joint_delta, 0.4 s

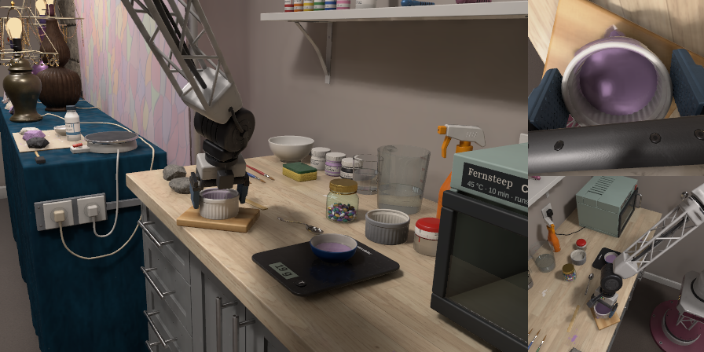R joints -41 5 20 109 24 32 121, 564 522 964, 6 34 -94, 99 -17 1, 94. Camera 132 -453 1319, 47 84 -28, 87 -49 1

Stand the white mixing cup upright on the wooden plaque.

R508475483506481536516500
